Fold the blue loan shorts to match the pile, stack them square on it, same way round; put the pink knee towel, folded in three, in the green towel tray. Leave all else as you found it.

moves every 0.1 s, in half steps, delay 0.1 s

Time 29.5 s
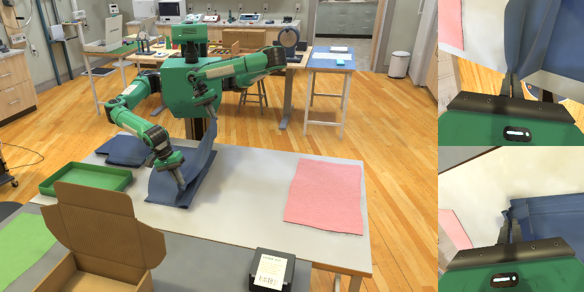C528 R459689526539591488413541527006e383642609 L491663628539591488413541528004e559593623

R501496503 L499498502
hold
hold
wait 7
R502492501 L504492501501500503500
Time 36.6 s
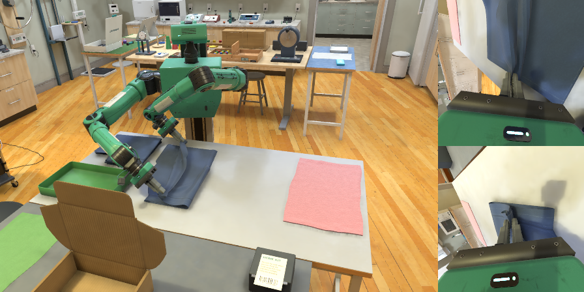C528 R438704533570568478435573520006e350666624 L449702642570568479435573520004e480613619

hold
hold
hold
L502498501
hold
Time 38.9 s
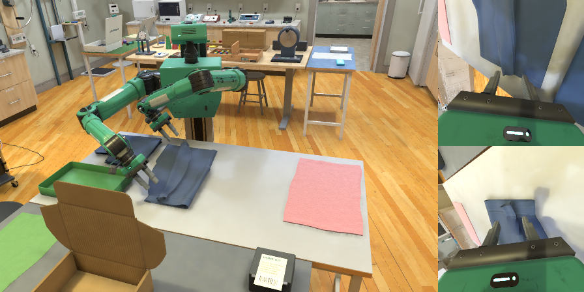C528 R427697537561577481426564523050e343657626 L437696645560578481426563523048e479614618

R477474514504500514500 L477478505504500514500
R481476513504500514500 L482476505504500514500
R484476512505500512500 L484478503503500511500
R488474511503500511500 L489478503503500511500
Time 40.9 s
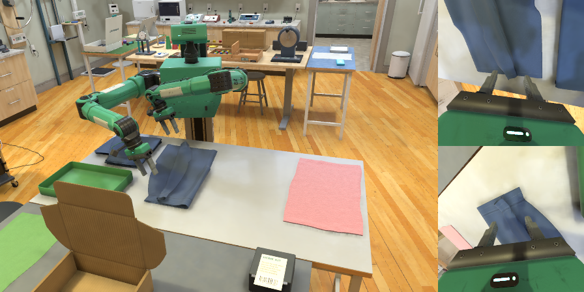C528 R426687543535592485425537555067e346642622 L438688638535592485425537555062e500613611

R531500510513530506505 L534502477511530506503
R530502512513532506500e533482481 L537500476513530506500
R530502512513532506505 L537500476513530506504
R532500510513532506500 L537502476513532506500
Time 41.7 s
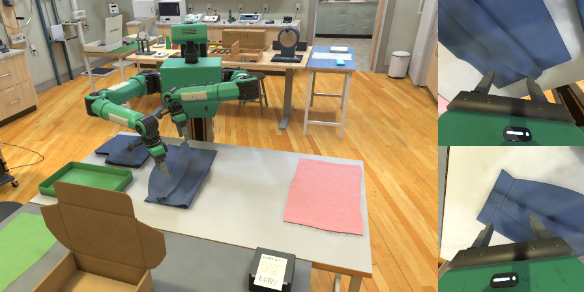C528 R440689547520598492458516589085e359636616 L454689627520598492458516589075e530620606

R533504515512534508500 L537504476510532507500e572516506
R537506516508534507500 L538508474508532509500
R539508517506532508500 L538508472506534508500
R538512518505532510500 L538512472505534510500
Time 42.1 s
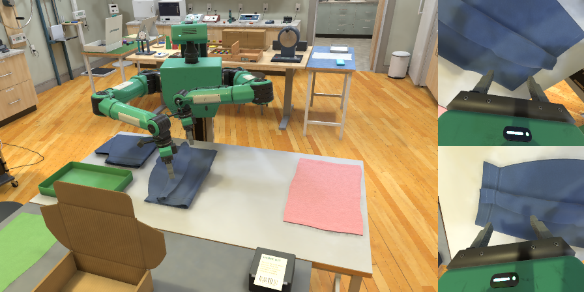C528 R447690550513599495482507598085e368634613 L462691621512599495481507598075e544624607

R536516518505532510500 L536516474505532510500
R533518517506530508500 L533520477504530508500
R529520515504528508500 L527522481504528508500
R522522511504526508500 L521524488504526508500
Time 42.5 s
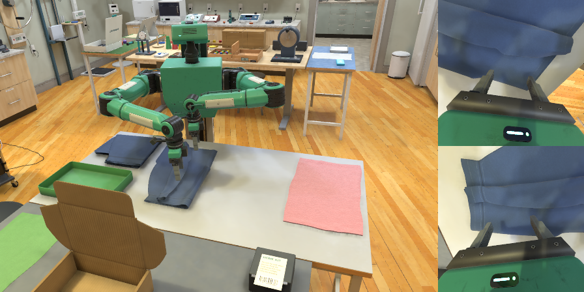C528 R455694553505600498505502600085e377634610 L470695615504600497505502600075e558630611

R516526509504524508500 L516526490504526508500
R510532507503522505500 L512532495503522505500
R503538503501518503500 L509540499499518502500
R502544501500514500500 L504546501500514500500
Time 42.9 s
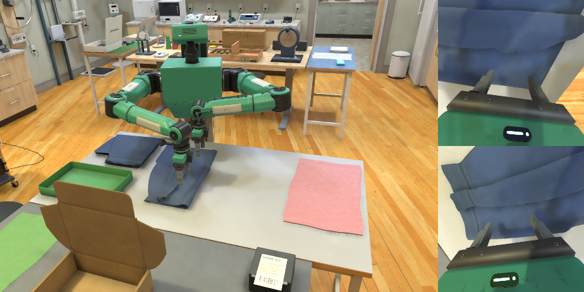C528 R459701554500600500523500597085e383636609 L473702613499600500523500597075e566636613

R500546500500512500500 L502546501500512500500e496520499
R499530502500508500500 L502530501e498512499
L499508502
hold
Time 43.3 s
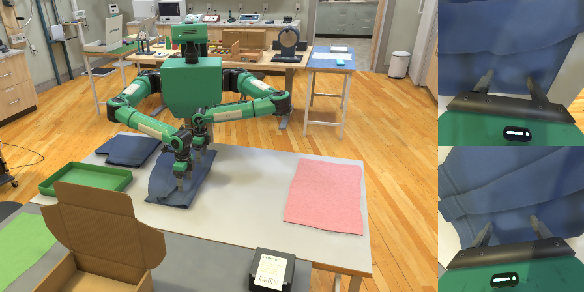C528 R459709554500600500530500595085e384641609 L474710612499600500530500595075e566640613

hold
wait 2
R497498501 L497498501
hold
R497498501
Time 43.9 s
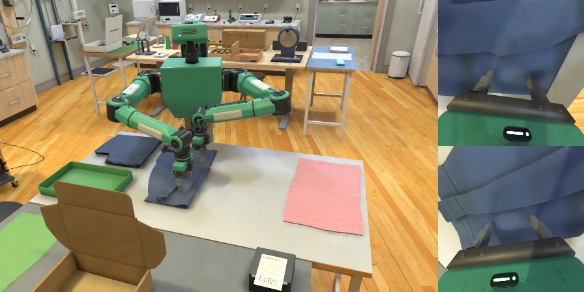C528 R459709554500600500530500595085e384641609 L473710612499600500530500596075e566640613

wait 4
L497500501
R499500502
L499500502
R499500504
R499500504 L499502502
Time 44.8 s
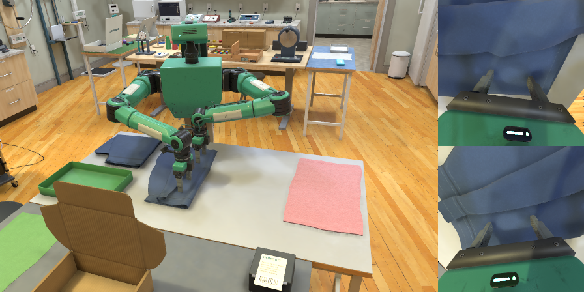C528 R458709554500600500530500595085e384641609 L473710612499600500529500596075e566640613

hold
R499500502
R499500502 L499500502
R499500502
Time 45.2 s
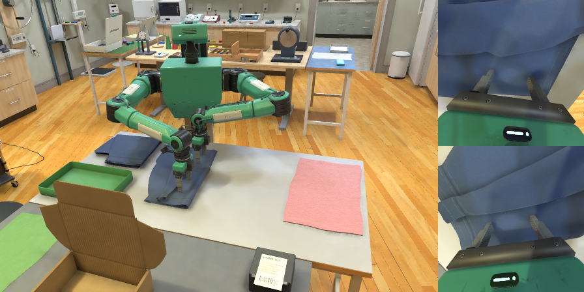C528 R458710554500600500530500595085e384641609 L473710612499600500529500596075e566641613

R499500502
hold
hold
hold
R492498504 L492500506
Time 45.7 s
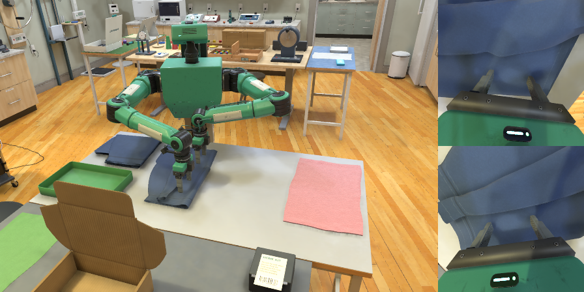C528 R458710554500600500530500595085e384641609 L473710612499600500529500596075e566641613

R483500507 L482500511501500498500
R477500512 L475500513
R475500513 L470500514
R471498512 L468500515
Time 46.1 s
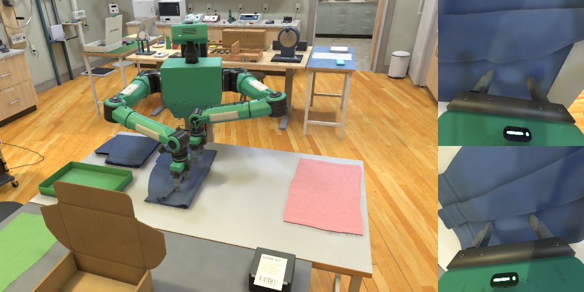C528 R455711556500600500530500595085e381641609 L469711614500600500530500596075e562641611

R470498514 L465500516
R468498515 L461498517500502500500
R466498514 L461498517
R465498516 L461500517
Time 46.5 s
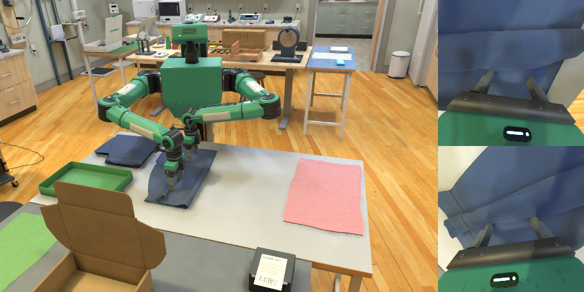C528 R448711558500600500530500595085e374641611 L461711617500600500530500595075e554642608

R467498517 L462500515
R468498515500498500500 L462498515
R469498513 L464498516
R471498512 L466500514e464500493
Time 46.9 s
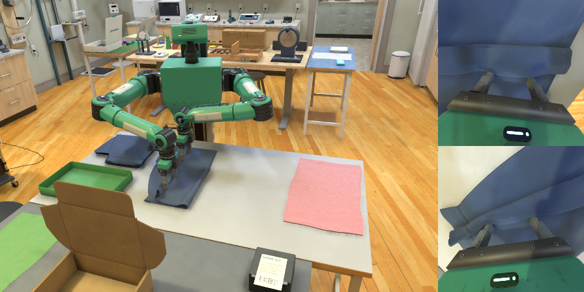C528 R441711561500600500529500596085e366640613 L453711620500600500530500595075e545643606

R475498513 L470500514e468494494
R480498510 L475498511e474500496
R482498509 L481498509
R490498505
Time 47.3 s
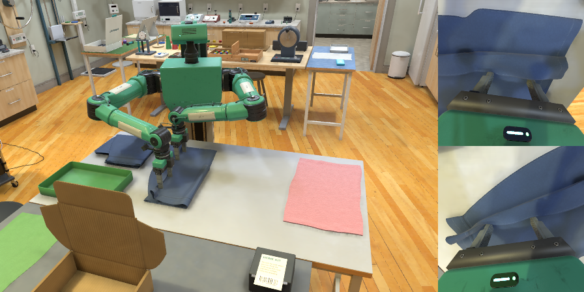C528 R436711563500600500529500596085e360640615 L447711623500600500530500595075e538642605

L497498503
hold
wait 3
R501498503 L502500501
L504500501
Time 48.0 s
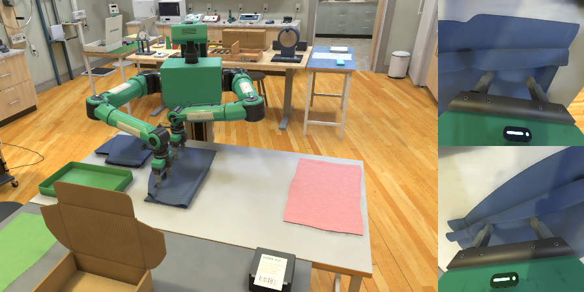C528 R435711563500600500529500596085e359640616 L446711623500600500530500595075e536643604

hold
hold
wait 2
R494498505 L492498504
R487496507 L483496507
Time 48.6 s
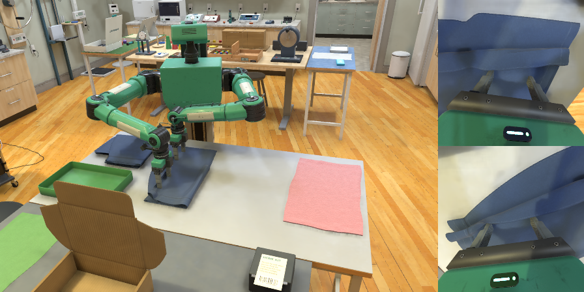C528 R435711563500600500529500596085e359640616 L446711623500600500530500595075e536643605

R479494508 L476494509
R475494511500502500500 L474492511
R473494512 L469492511
R471492512 L467494513
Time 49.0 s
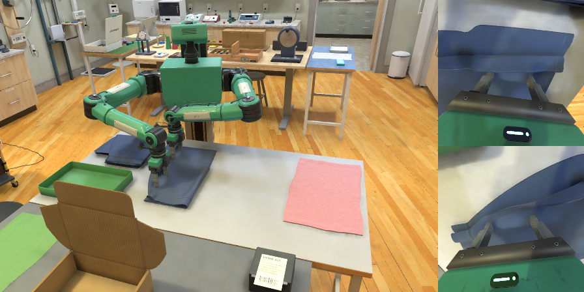C528 R431710565500600500530500595085e355639617 L441710625500600500530500595075e531643604

R467494513 L464496514497498501500
R468496515 L462496513
R468496515 L462494513500500500500
R469494513 L463494511
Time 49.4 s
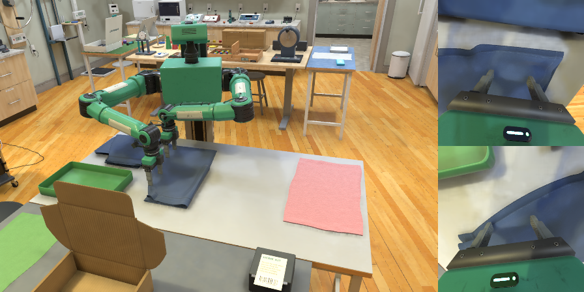C528 R424709567500600500530500595085e349639621 L433709627500600499530501596075e523643604

R469494513 L465494510
R470492514 L467494511
R475492513 L470492509
R477490512 L474490509e474492502
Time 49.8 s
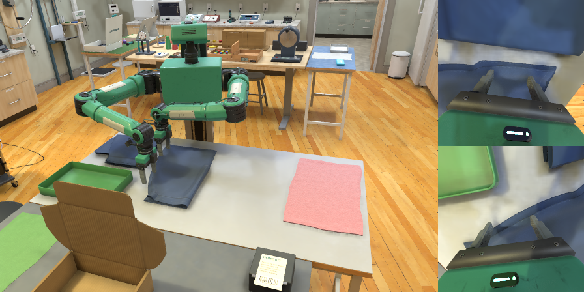C528 R416708570500600500530500595085e343638625 L425708629500600500530500596075e514643604

R484490512e486490510 L477490505
R486490510 L482492505
R494492506
L499498502
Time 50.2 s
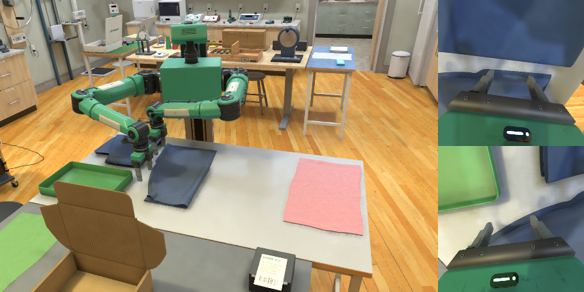C528 R412706572500600500530500595085e339636628 L420707630500600500530500595075e509641605

L502498501
hold
hold
hold
R501494503 L516490497
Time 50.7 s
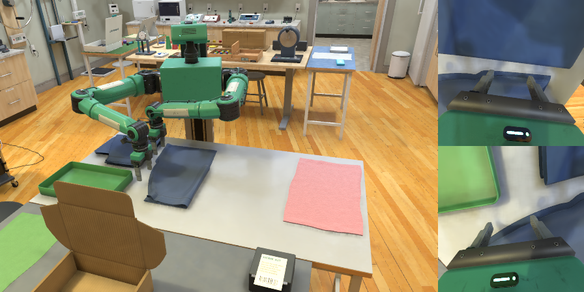C528 R412706572500600500530500595085e338636628 L419707631500600500530500595075e508641605

R504488501 L530480491
R506484502 L540474485
R507482504 L547474485
R506482506 L552476481
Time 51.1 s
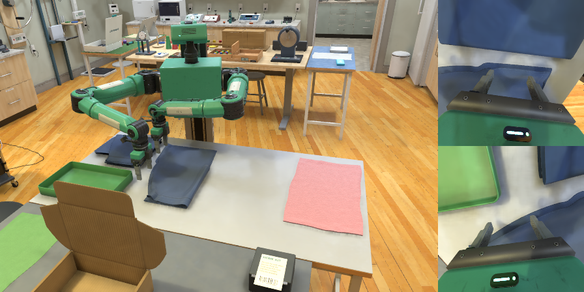C528 R412705572500600500530500595085e339636628 L424703628500600500530500595075e514640604

R507484504500500500496 L556478476500500500497
R509486505 L562484471
R508488507500498500495 L567488469
R509490511 L570490465
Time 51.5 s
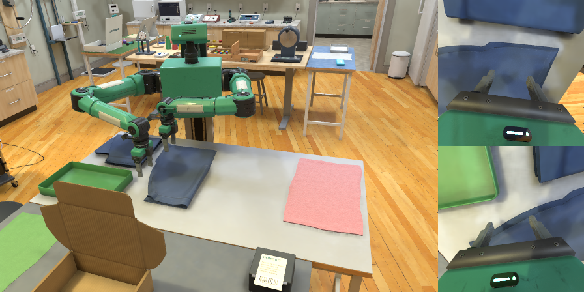C528 R413702573500600500530500595081e339634628 L436699623500600500530500595072e528637604

R508492513500500500494 L573492460500500500494
R510492514 L575494457
R512492514500500500495 L572494451
R513494519 L568494452e570496518
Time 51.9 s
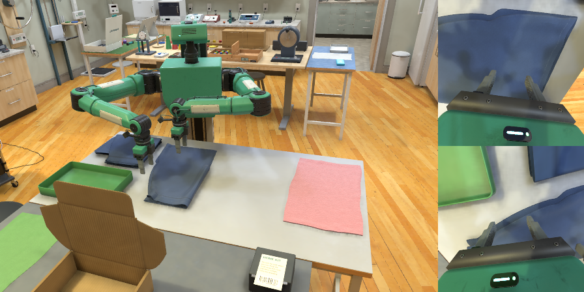C528 R415700575500600500530500596069e339634628 L452697614500600500530500595066e545637606

R512496521 L562496450500500500496e557496518
R513498525 L554498450e547496517
R514500530 L547502450
R517502539 L539506449
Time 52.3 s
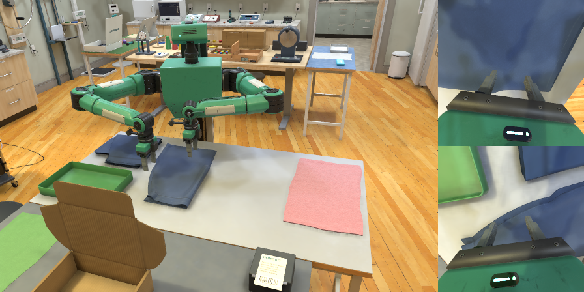C528 R418700580500600500530500596064e339634628 L465697602499600500530500595062e559636610

R522506551500500500497e500494500 L531514447
R522512557e503496499 L525520449
R522510555e501506498 L520520452498500499500
R519512552e503510497 L516520457
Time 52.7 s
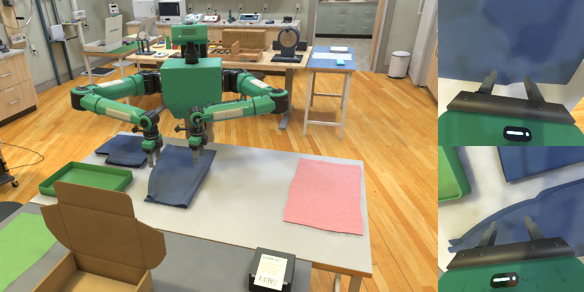C528 R422701590500600500529500596061e338633628 L472700591499600501530499595062e564638612

R515510545 L511516464
R511506526 L506508481
L502500494
hold
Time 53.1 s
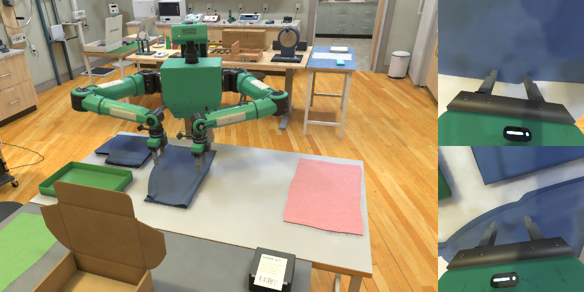C528 R425704598500600500530500596061e339634628 L475704583500600500530500595062e564640612

R499498502
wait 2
R501506503 L499506502
R502514501 L499516502
R500520500 L500522500
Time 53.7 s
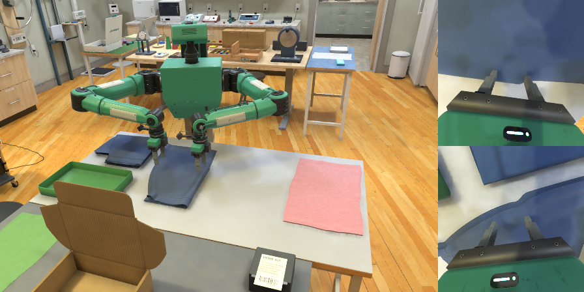C528 R426704598500600500530500596061e339635628 L475704583500600500530500595062e564640612

R500522500 L500522500
R500520500 L500520500
R502516501 L500516500
R502508501 L500510500499500497500
